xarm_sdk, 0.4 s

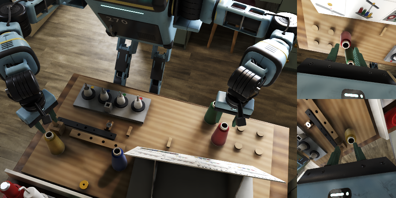R 635 -100 163, -1 3 -100, 94 -34 -2, 42. L 438 467 153, 1 -1 -100, 2 -100 1, 45. Base. Camera 985 360 966, -56 -17 -81, -30 95 0
right.set_servo_cartesian([635.5, -99.5, 163.4, -179.0, -1.5, 70.0])
right.set_gripper_position(326)
left.set_servo_cartesian([437.8, 467.2, 153.5, 179.2, -0.5, 1.1])
left.set_gripper_position(347)
base.move(0.0, 0.0, 0.0)

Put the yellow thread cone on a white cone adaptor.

right.set_servo_cartesian([644.4, -105.3, 156.9, -179.8, -0.2, 69.7])
left.set_servo_cartesian([437.6, 467.4, 153.8, 179.1, -0.5, 1.1])
base.move(-0.1, 0.0, 0.0)
